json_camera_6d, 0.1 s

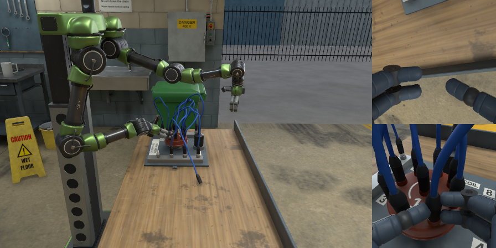R -91 57 1597, 79 26 55, 50 25 -83, 9, tips 0 -12 127, 12 14 129, -12 14 129. L 264 -67 1523, -10 99 12, 32 -8 94, 26, tips 0 22 129, 12 -21 131, -12 -21 130. Base. Camera 750, 1 -93 -36
{"right": {"position": [-0.091, 0.057, 1.597], "rotation": [0.356, -0.932, -0.070, 0.496, 0.252, -0.831], "gripper": 0.009, "thumb": [0.000, -0.012, 0.127], "index": [0.012, 0.014, 0.129], "middle": [-0.012, 0.014, 0.129]}, "left": {"position": [0.264, -0.067, 1.523], "rotation": [-0.942, -0.137, 0.307, 0.320, -0.083, 0.944], "gripper": 0.026, "thumb": [0.000, 0.022, 0.129], "index": [0.012, -0.021, 0.131], "middle": [-0.012, -0.021, 0.130]}, "base": [0.000, 0.000, 0.000]}

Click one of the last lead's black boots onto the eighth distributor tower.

{"right": {"position": [-0.091, 0.060, 1.597], "rotation": [0.364, -0.929, -0.066, 0.504, 0.256, -0.825], "gripper": 0.000, "thumb": [0.000, 0.008, 0.112], "index": [0.012, -0.002, 0.120], "middle": [-0.012, -0.005, 0.120]}, "left": {"position": [0.265, -0.067, 1.523], "rotation": [-0.942, -0.137, 0.307, 0.320, -0.084, 0.944], "gripper": 0.026, "thumb": [0.000, 0.022, 0.129], "index": [0.012, -0.021, 0.131], "middle": [-0.012, -0.021, 0.130]}, "base": [0.000, 0.000, 0.000]}
